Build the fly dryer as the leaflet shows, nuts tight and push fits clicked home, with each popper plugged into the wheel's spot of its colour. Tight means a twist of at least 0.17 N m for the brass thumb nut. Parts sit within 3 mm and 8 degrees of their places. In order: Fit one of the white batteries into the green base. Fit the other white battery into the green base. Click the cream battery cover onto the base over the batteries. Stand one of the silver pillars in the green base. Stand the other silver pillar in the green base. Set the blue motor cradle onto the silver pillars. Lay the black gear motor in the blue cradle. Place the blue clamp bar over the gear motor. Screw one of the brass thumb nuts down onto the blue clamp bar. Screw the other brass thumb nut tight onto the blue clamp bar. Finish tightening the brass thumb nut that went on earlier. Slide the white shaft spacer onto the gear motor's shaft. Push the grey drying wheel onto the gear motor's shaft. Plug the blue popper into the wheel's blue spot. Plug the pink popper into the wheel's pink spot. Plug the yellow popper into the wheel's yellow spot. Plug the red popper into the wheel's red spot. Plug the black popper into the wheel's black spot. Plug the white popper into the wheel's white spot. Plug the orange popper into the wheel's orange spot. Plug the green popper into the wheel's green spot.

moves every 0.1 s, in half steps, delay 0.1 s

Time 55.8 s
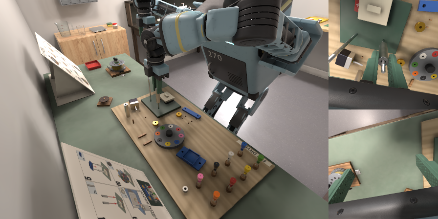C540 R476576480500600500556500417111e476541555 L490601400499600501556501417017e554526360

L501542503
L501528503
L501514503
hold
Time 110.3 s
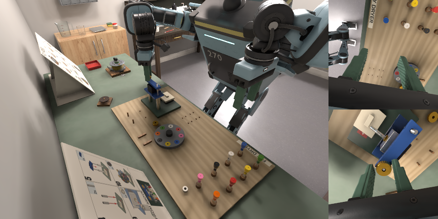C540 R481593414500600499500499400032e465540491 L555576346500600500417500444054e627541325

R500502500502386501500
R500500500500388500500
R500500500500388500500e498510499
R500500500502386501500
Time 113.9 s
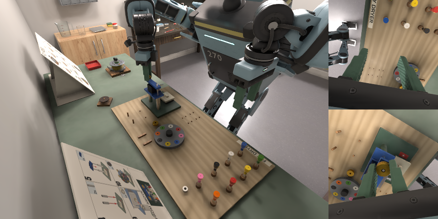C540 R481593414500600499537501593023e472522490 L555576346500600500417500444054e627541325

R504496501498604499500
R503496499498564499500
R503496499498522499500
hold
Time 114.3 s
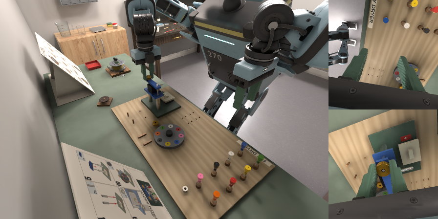C540 R481593414500600499589500546023e474518489 L555576346500600500417500444054e627541325

hold
R503498499500476500510e500500500
R503498499500450500509
R503500499500420500500
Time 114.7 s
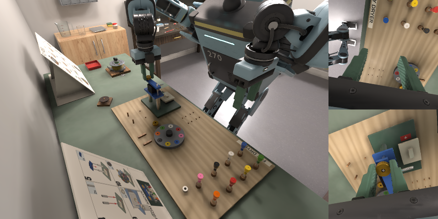C540 R481593414500600499586500551031e474518489 L555576346500600500417500444054e627541325

R500502500500398500500
R497502501500388500500
R499500502502388501500e489522502
R500500500501388503500
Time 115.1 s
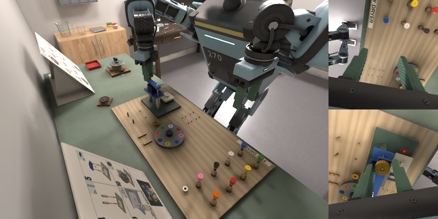C540 R481593414501600499531501595032e471524490 L555576346500600500417500444054e627541325

R501500498499386502500
R500500500500386500500
R500500500500388500500e492518502
R500500500502388501500
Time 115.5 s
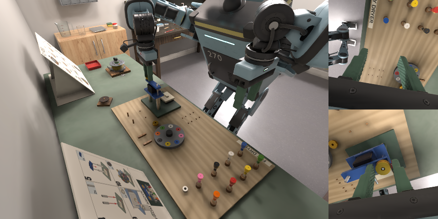C540 R481593414501600499448501585032e469529491 L555576346500600500417500444054e627541325

R500500500501386503500
R500502500499386502500
R499502502500388500500e494516501
R499500502502388501500
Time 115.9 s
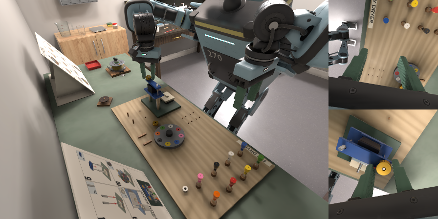C540 R481593414500600499401501516032e467533491 L555576346500600500417500444054e627541325

R501498498502386501500
R501500498500386500500
R500502500500388500500e497510501
R499500502501388503500
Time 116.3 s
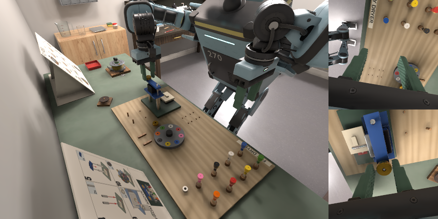C540 R481593414501600499424500435032e466537491 L555576346500600500417500444054e627541325

R500500500499386502500
R500502500500388500500
R500500500502388501500
R500500500502386501500e498508499
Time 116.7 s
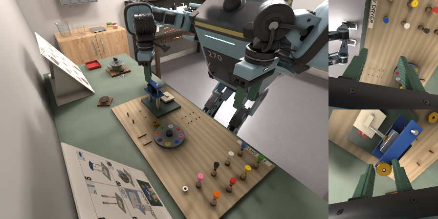C540 R481593414501600498500498400032e465540491 L555576346500600500417500444054e627541325

R500500500502386501500
R500500500502388501500
R500502500500388500500
R500500500499386502500e499508497
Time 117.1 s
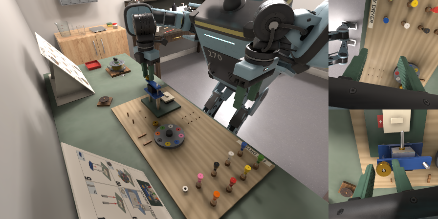C540 R481593414501600499576499435032e465543490 L555576346500600500417500444054e627541325

R500500500501394503500
R500498500502436501500
R500500500500478500500
hold
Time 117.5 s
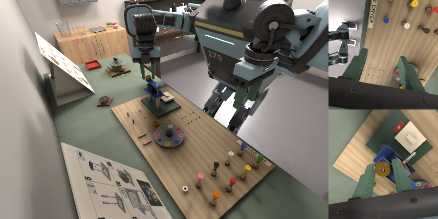C540 R481593414500600499600500501032e464545490 L555576346500600500417500444054e627541325

hold
R500500500500524500469
R500500500500552500500
R500500500499580497500e503490502
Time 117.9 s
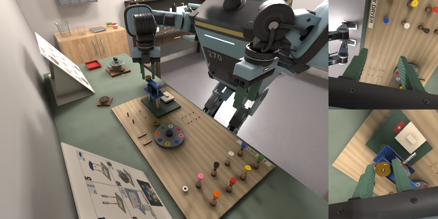C540 R481593414500600499600500495029e464545490 L555576346500600500417500444054e627541325

R501500498499602497500
R500500500500612500500
R500500500500612500500e502486504
R500500500498612499500
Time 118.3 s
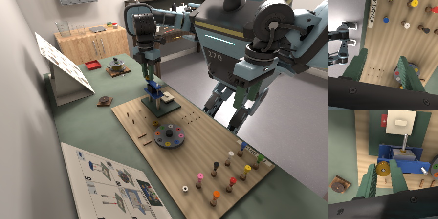C540 R481593414500600499572499431024e465543490 L555576346500600500417500444054e627541325

R500500500498612499500
R499500502498614499500e503484502
R499500502498614499500
R499500502498614499500
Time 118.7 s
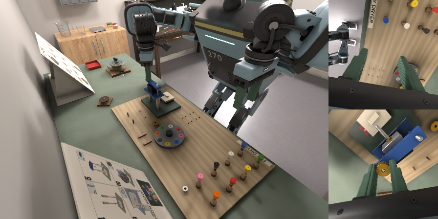C540 R481593414500600499494499400023e465540490 L555576346500600500417500444054e627541325

R499498502498612499500e503484507
R499498502498612499500
R499498504498614499500
R499498504498612499500e505480503
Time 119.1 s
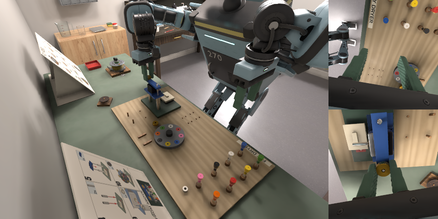C540 R481593413500600499420500440023e466537490 L555576346500600500417500444054e627541325

R499498504501614498500
R502498504501614498500
R502498504501614498500e507480500
R502498504499612497500
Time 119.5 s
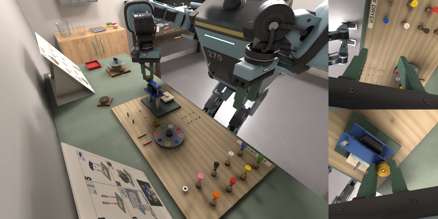C540 R481593413500600499402500522023e467533491 L555576346500600500417500444054e627541325

R502498504499612497500
R502498504499614497500e510474499
R503498502499614497500
R503498502499614497500
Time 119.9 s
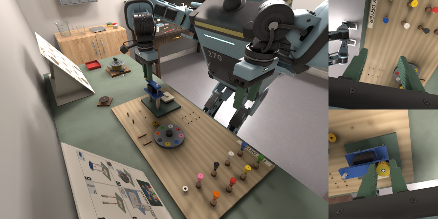C540 R481593414500600499453501588023e469528491 L555576346500600500417500444054e627541325

R503498502499612497500
R504498501499612497500e514474497
R504498501499614497500
R504498501499612497500
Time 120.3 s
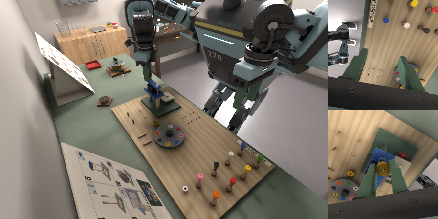C540 R481593414500600499538501593023e471523490 L555576346500600500417500444054e627541325

R504498501498604499500
R503498499498564499500
R503498499498522499500
hold
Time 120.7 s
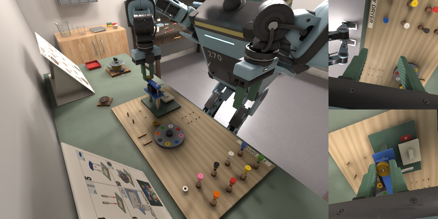C540 R481593414500600499589500546023e474519489 L555576346500600500417500444054e627541325

hold
R503498499500476500510
R503498499500448500509
R503500499500420500500e491514503
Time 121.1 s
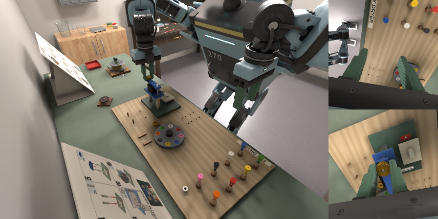C540 R481593414500600499586500550028e474519489 L555576346500600500417500444054e627541325

R500502500500400500500
R498502499500390500500
R497500501501388503500
R500500500501386503500
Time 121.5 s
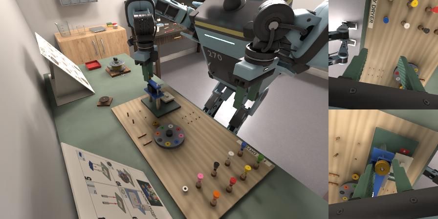C540 R481593414501600499532501595032e471524490 L555576346500600500417500444054e627541325

R502500501500388500500e491520503
R500500500500388500500
R500500500500388500500
R500500500501388503500
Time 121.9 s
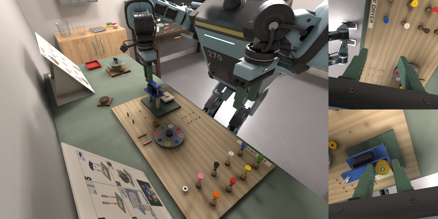C540 R481593414501600499449501586032e469529491 L555576346500600500417500444054e627541325

R500500500501388503500e496514499
R500500500500388500500
R500500500500396500500
R498500499500436500500
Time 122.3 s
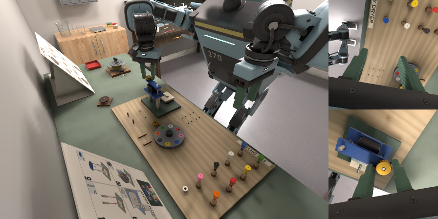C540 R481593414501600499401501517032e467533491 L555576346500600500417500444054e627541325

R500502500500478500500
R500500500
hold
R500500500500504500469
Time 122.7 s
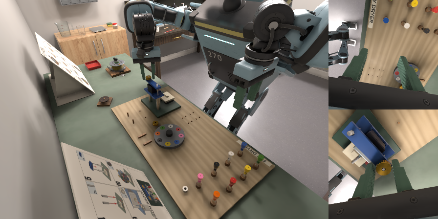C540 R481593414501600499401501488032e466535491 L555576346500600500417500444054e627541325

R500500500500524500500
R500500500500548500500e505486496
R502500501500578500500
R502500501500602500500
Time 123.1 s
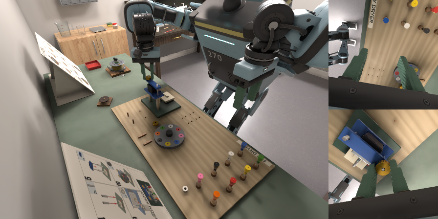C540 R481593414500600499400501507024e467534491 L555576346500600500417500444054e627541325

R500500500501610498500
R500500500499612497500e509476501
R500500500498612499500
R500498500498614499500
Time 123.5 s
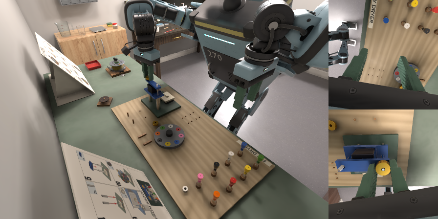C540 R481593414500600499436501577024e468529491 L555576346500600500417500444054e627541325

R500498500498612499500
R500498500498612499500e513474499
R500498500498612499500
R502498501498614499500
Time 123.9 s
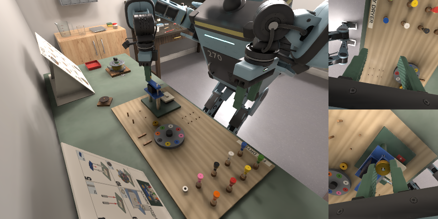C540 R481593414500600499517501599024e471524490 L555576346500600500417500444054e627541325

R501498503498612499500
R501498503499604497500e516472498
R501498503501564498500
R501498503500522500500
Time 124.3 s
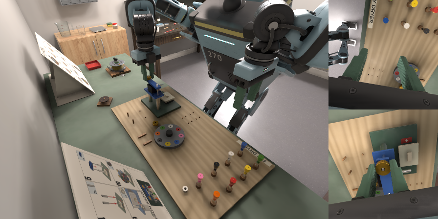C540 R481593414501600499585500553024e474519490 L555576346500600500417500444054e627541325

R501498503500504500500
hold
R501498503500498500510 L502500501500500500486
R501498503500498500508
